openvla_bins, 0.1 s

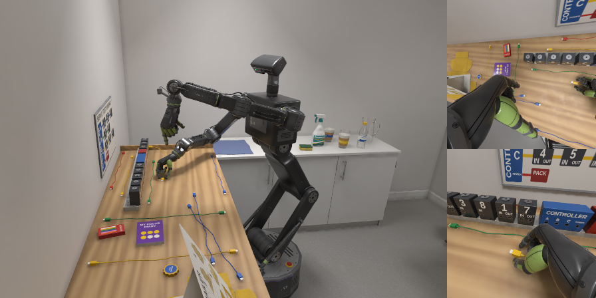R -333 152 1748, -6 97 -25, -99 -8 -6, 13, tips 15 27 125, 15 67 126, 6 44 74, -10 40 66, -21 39 60. L -226 -66 1467, 28 70 66, 57 -68 47, 71, tips 15 12 123, 15 -105 124, 6 -44 75, -10 -40 67, -21 -39 60. Base. Camera 781, 3 -94 -35

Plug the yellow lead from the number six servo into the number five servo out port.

128 130 129 128 128 128 34 128 128 128 128 128 128 128 128 128 128 128 128 128 128 128 128 128 128 128 128 128 189 128 128 128 128 128 128 128 128 128 128 128 128 128 128 128 128 128 128
